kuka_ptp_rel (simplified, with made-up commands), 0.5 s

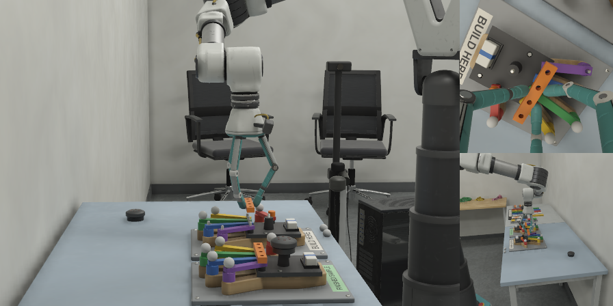R joints 68 45 -94 84 -103 69 -92, 512 -199 100, -1 2 -100, 70 -71 -2, 21, tips 0 -17 200, 15 8 199, -14 8 199. Torso joints 530. Base. Camera 1692 800 458, -74 -66 -16, -66 75 0

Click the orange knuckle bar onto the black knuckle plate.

PTP_REL {A1 -0.47, A2 -1.30, A3 -2.09, A4 -2.18, A5 -0.17, A6 -2.47, A7 -0.65}
GRIP(5.6)
SET_thumb({thumb_x 0.0, thumb_y 1.4, thumb_z 0.0})
SET_index({index_x -2.1, index_y -1.3, index_z -0.1})
SET_middle({middle_x 1.5, middle_y -0.1, middle_z -0.3})
